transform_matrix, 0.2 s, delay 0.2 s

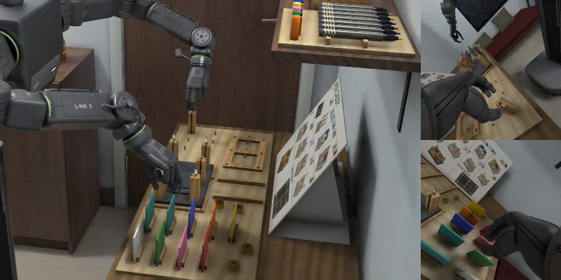R 485 -262 161, 0 0 -100, 100 0 0, 18, tips 13 24 105, 20 55 106, 5 55 105, -8 34 56, -18 32 50. L 454 330 106, 0 0 -100, 1 100 0, 32, tips 12 -17 104, 20 -61 105, 6 -62 105, -8 -34 55, -18 -33 50. Base. Camera 726 -1442 868, -11 89 -44, 99 14 4
right matrix: 0.004 1.000 0.001 0.485 1.000 -0.004 0.001 -0.262 0.001 0.001 -1.000 0.161; gripper: 0.018; thumb: 0.013 0.024 0.105; index: 0.020 0.055 0.106; middle: 0.005 0.055 0.105; ring: -0.008 0.034 0.056; little: -0.018 0.032 0.050
left matrix: -1.000 0.011 0.002 0.454 0.011 1.000 0.001 0.330 -0.002 0.001 -1.000 0.106; gripper: 0.032; thumb: 0.012 -0.017 0.104; index: 0.020 -0.061 0.105; middle: 0.006 -0.062 0.105; ring: -0.008 -0.034 0.055; little: -0.018 -0.033 0.050
base: 0.000 0.000 0.000

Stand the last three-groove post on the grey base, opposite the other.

right gripper: 0.019; little: -0.018 0.033 0.050
left matrix: -1.000 0.002 -0.002 0.454 0.002 1.000 -0.002 0.330 0.002 -0.002 -1.000 0.063; gripper: 0.021; thumb: 0.012 -0.021 0.104; index: 0.020 -0.056 0.105; middle: 0.006 -0.054 0.105; little: -0.017 -0.033 0.049
